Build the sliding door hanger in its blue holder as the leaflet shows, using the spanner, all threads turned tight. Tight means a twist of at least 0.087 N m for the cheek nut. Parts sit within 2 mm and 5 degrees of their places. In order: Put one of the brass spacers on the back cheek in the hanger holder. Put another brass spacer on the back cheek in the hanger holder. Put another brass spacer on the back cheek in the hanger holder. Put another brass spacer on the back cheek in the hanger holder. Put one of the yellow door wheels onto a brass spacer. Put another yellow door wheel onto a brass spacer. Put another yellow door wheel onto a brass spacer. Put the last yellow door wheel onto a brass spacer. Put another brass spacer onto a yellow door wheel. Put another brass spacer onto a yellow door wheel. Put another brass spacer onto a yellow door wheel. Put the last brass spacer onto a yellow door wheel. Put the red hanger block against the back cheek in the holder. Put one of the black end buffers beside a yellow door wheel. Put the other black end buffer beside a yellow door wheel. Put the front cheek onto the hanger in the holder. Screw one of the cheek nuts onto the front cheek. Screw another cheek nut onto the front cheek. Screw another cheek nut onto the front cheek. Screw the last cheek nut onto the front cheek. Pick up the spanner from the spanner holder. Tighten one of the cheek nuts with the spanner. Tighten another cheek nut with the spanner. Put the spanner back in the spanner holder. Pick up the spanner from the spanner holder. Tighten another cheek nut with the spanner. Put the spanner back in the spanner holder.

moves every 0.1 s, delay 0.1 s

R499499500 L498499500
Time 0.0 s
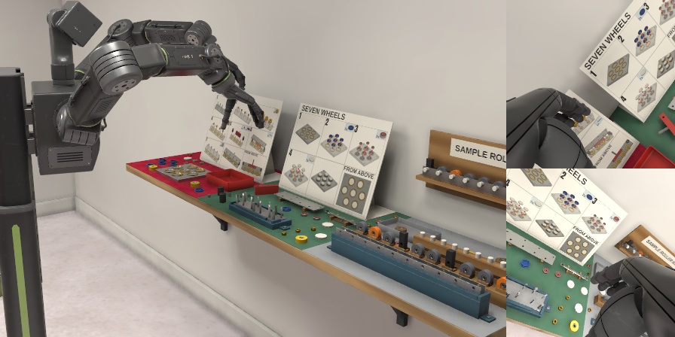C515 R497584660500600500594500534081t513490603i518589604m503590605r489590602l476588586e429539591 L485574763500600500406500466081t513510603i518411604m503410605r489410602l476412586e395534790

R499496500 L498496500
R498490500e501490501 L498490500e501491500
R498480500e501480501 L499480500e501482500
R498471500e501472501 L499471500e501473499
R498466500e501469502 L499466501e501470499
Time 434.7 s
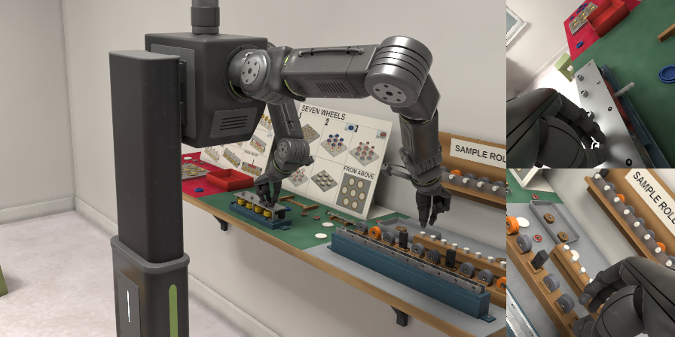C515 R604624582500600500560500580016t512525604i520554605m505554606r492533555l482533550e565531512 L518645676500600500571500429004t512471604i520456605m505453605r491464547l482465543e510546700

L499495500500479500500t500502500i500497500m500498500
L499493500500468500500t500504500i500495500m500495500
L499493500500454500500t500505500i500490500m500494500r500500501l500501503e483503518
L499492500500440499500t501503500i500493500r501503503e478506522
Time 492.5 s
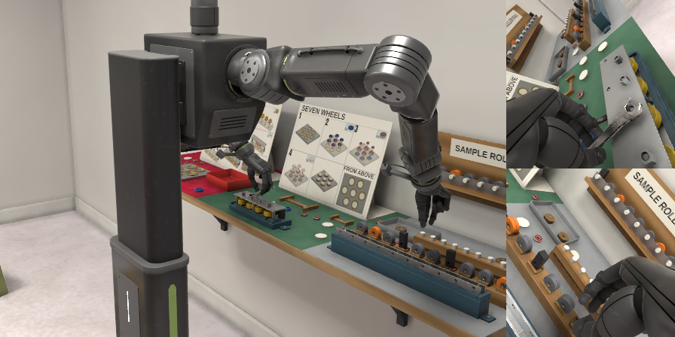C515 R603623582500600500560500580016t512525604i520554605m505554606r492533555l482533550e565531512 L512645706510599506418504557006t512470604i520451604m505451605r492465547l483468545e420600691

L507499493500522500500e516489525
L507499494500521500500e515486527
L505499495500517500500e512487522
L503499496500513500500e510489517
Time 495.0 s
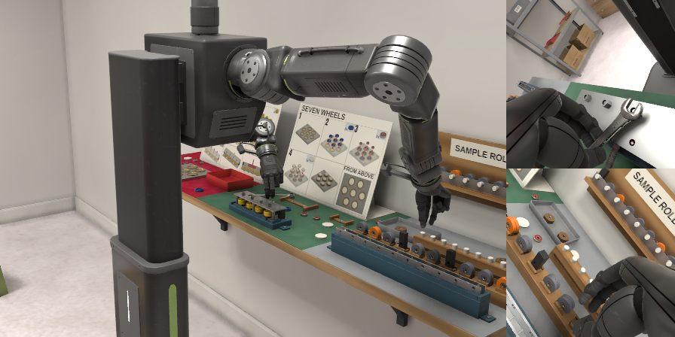C515 R604624582500600500560500580016t512525604i520554605m505554606r492533555l482533550e565531512 L518644696511599497488504599006t512470604i520451604m505451605r492465547l483468545e442587713

hold
L499500498500503500500
L500500497500505499500e506497503
L500500495500509499500e510494505
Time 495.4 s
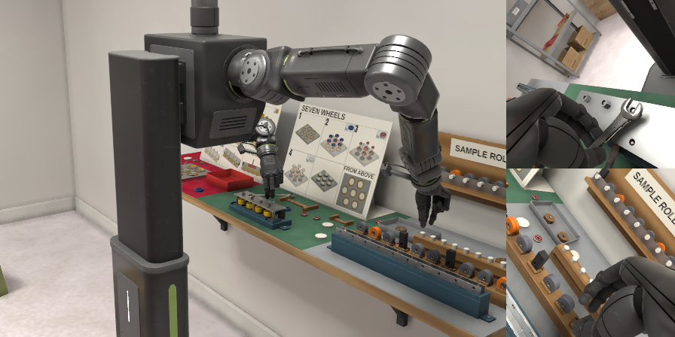C515 R604623582500600500560500580016t512525604i520554605m505554606r492533555l482533550e565531512 L518645696511599497490504599006t512470604i520451604m505451605r492465547l483468545e442587714

L500499495500511500500e513491507
L499499494500513500500e514490508
L499499494500513500500e515490508
L499499494500512500500e513491507
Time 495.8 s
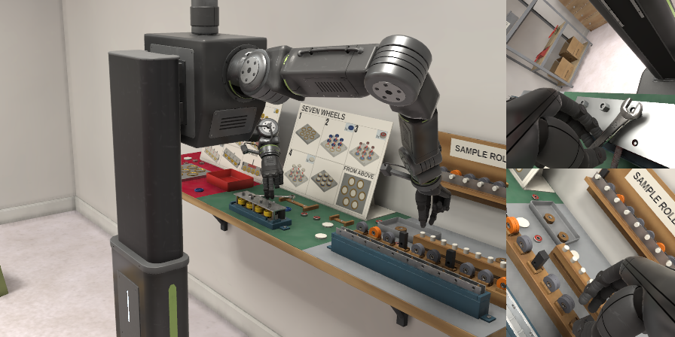C515 R604623582500600500560500580016t512525604i520554605m505554606r492533555l482533550e565531512 L518645694511599496501504600006t512470604i520451604m505451605r492465547l483468545e445584715

L499499495500510500500e511492506
hold
hold
hold
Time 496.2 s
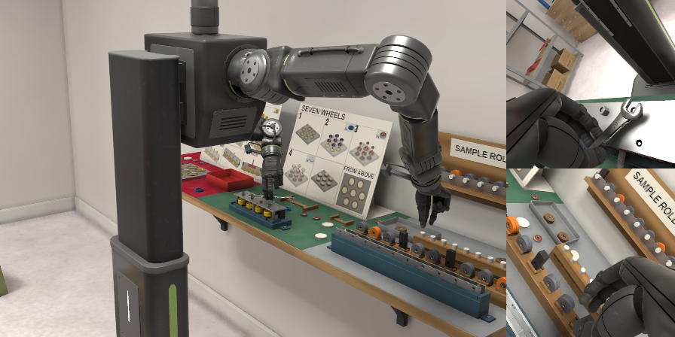C515 R604623582500600500560500580016t512525604i520554605m505554606r492533555l482533550e565531512 L518644693510599495511504599006t512470604i520451604m505451605r492465547l483468545e448582717

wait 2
L499500501500497500500
L500500503500493500500e497495503
L501500504
L502499503e501493504
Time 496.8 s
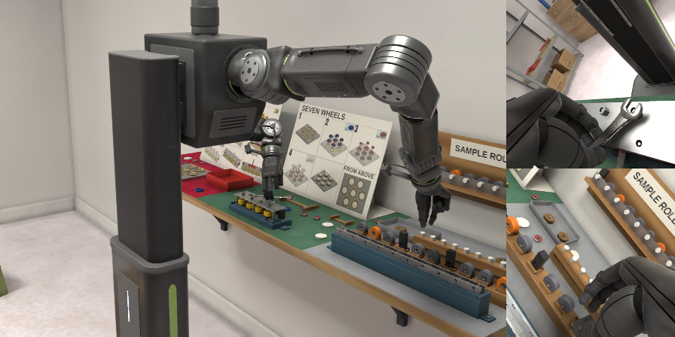C515 R604623582500600500560500580016t512525604i520554605m505554606r492533555l482533550e565531512 L518645693510599495510504599006t512470604i520451604m505451605r492465547l483468545e448581717

L504499502e505494504
L506499502e508494504
L509498502e511495503
L510497502e511494503
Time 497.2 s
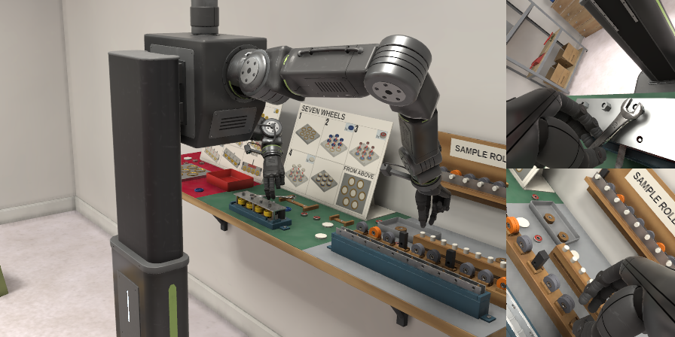C515 R604623582500600500560500580016t512525604i520554605m505554606r492533555l482533550e565531512 L519645694510599495506504600006t512470604i520451604m505451605r492465547l483468545e449579719

L507493502500499499500e509492504
L503490502500498500500e503490505
L498484505500492500500
L493480509500485501500
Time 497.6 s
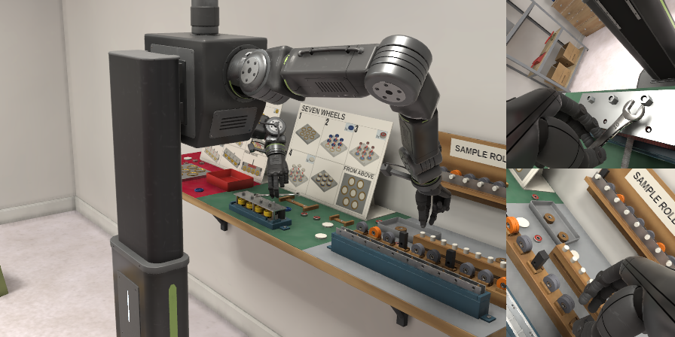C515 R604623582500600500560500580016t512525604i520554605m505554606r492533555l482533550e565531512 L522643694510599495505504600006t512470604i520451604m505451605r492465547l483468545e452577720

L489478515501474503500
L485481520501464505500
L483490524500455506500
L481500526499449506500
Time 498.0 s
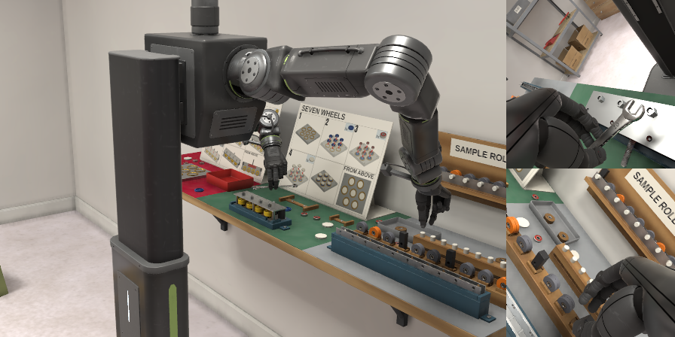C515 R604623582500600500560500580016t512525604i520554605m505554606r492533555l482533550e565531512 L520637698509600499483503599006t512470604i520451604m505451605r492465547l483468545e445572722

L482511526498448506500
L483518524498451505500
L486520520498459503500
L489518515499467501500
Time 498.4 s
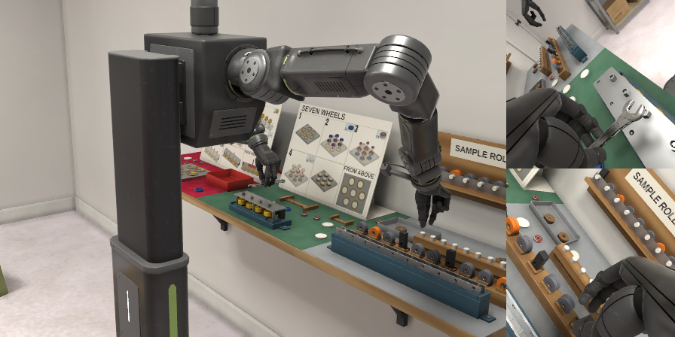C515 R603623582500600500560500580016t512525604i520554605m505554606r492533555l482533550e565531512 L515639706502600500436501577006t512470604i520451604m505451605r492465547l483468545e433568722

L492512509500479500500
hold
hold
hold
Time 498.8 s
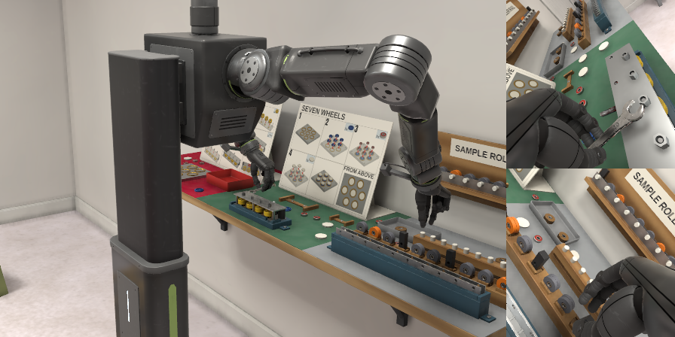C515 R603623582500600500560500580016t512525604i520554605m505554606r492533555l482533550e565531512 L512644710500600500417501555006t512470604i520451604m505451605r492465547l483468545e428567721

L499500500
hold
L499499500500499500500
L497497500500496500500
L494495500500491500500
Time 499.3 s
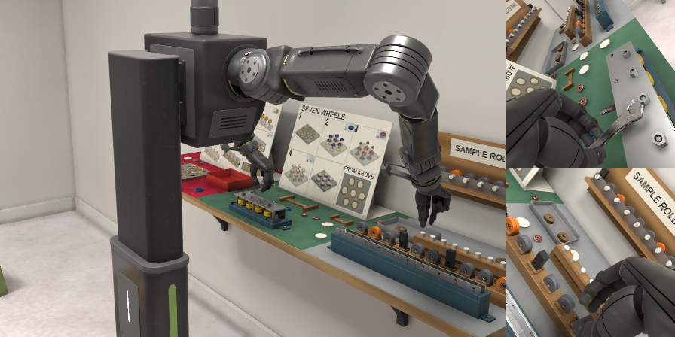C515 R603623582500600500560500580016t512525604i520554605m505554606r492533555l482533550e565531512 L512644710500600500416501554006t512470604i520451604m505451605r492465547l483468545e428566721

L488492501500483500500
L485489501500477500500
L485490501500477500500
L487493500500481500500
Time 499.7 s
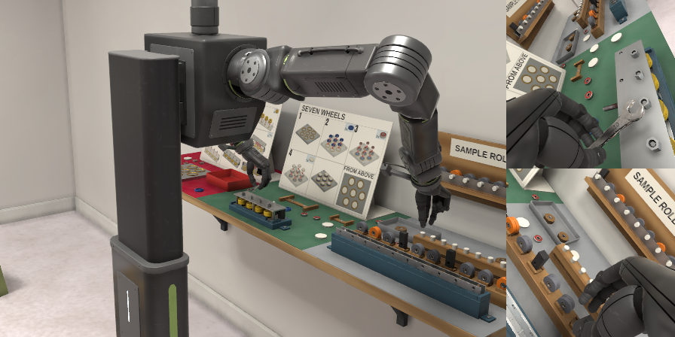C515 R604623582500600500560500580016t512525604i520554605m505554606r492533555l482533550e565531512 L509642711500600500408500539006t512470604i520451604m505451605r492465547l483468545e424563721

L490496500500485500500
L493498499499488500500
L495499498499489499500e488507492
L496498498500490499500e481522483
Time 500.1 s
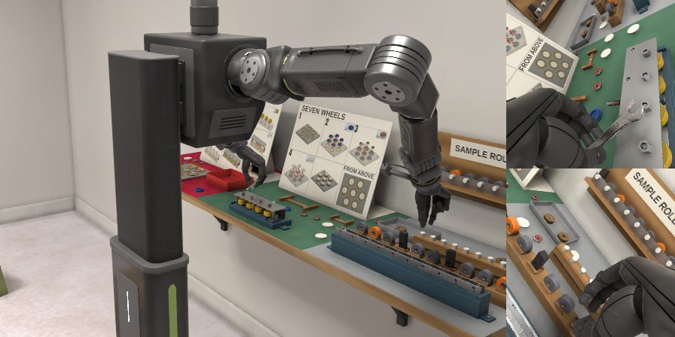C515 R603623582500600500560500580016t512525604i520554605m505554606r492533555l482533550e565531512 L506641711500600500403500523006t512470604i520451604m505451605r492465547l483468545e420560720

L495499497500489499500e475539471
L490500501500486500500e469554456
L484504504500478500500e466573432
L477509507501472501500e470581413
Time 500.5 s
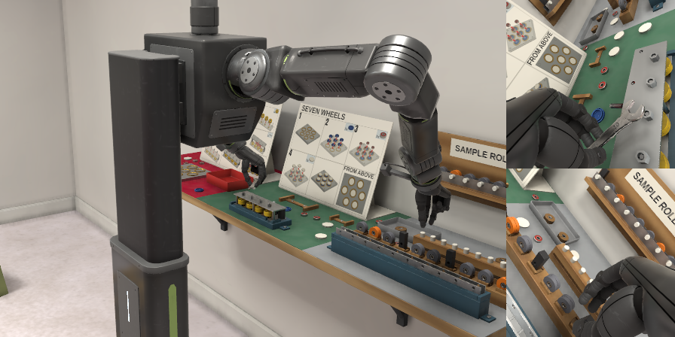C515 R603623582500600500560500580016t512525604i520554605m505554606r492533555l482533550e565531512 L506640710501600499401501512006t512470604i520451604m505451605r492465547l483468545e414569714

L474512508501471502500e479574411
L476512507501475502500e490556424
L484509504501484502500
hold
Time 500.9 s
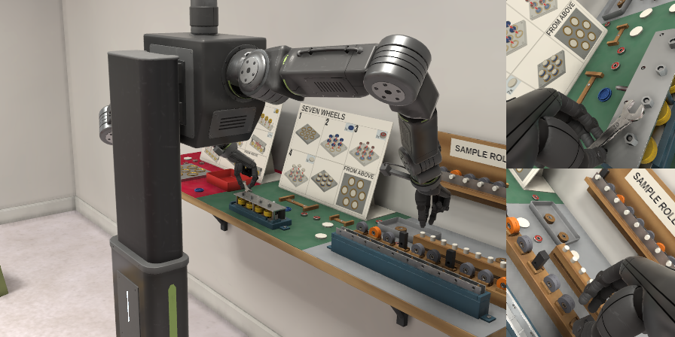C515 R603623582500600500560500580016t512525604i520554605m505554606r492533555l482533550e565531512 L499643712501600499401501485006t512470604i520451604m505451605r492465547l483468545e406591690

hold
hold
hold
hold
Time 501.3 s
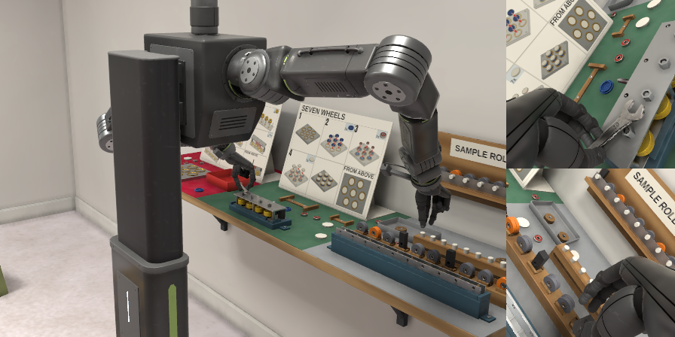C515 R603623582500600500560500580016t512525604i520554605m505554606r492533555l482533550e565531512 L498644712500600500402500480006t512470604i520451604m505451605r492465547l483468545e405595684

hold
hold
hold
L500499499
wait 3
L499500498503499499500
L499501496506498499500e500509482
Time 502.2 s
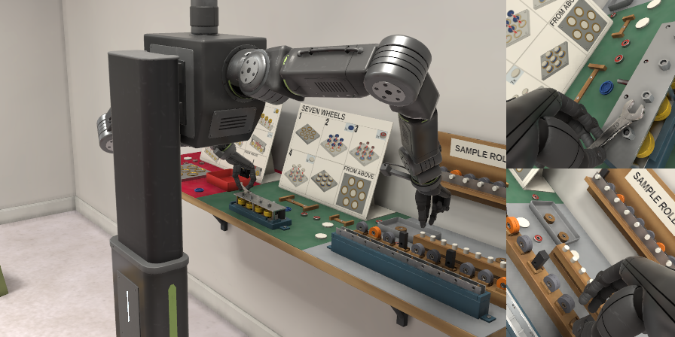C515 R603623582500600500560500580016t512525604i520554605m505554606r492533555l482533550e565531512 L498644712500600500402500480006t512470604i520451604m505451605r492465547l483468545e406595684

L500501495509498499500e501514474
L500501494510498499500e503516471
L500501495509498499500e504514473
Le504512476
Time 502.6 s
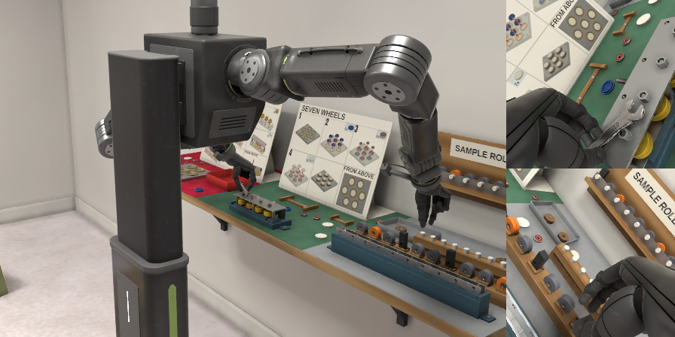C515 R603623582500600500560500580016t512525604i520554605m505554606r492533555l482533550e565531512 L499644711501600507402503478006t512470604i520451604m505451605r492465547l483468545e406598678

L500500496504499499500
L501500495e507510482
L502500494e508510483
L503500493e509511483
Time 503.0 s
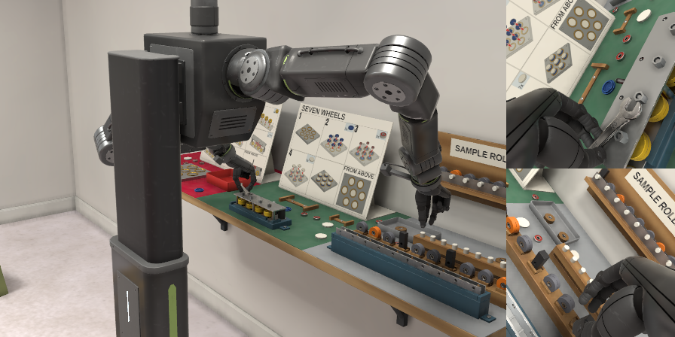C515 R603623582500600500560500580016t512525604i520554605m505554606r492533555l482533550e565531512 L499645710502599512403505477006t512470604i520451604m505451605r492465547l483468545e407601671

L503499494e509510484
L502499494e509509486
L502499496500502500500e507506491
L503500498500506500500e506504497
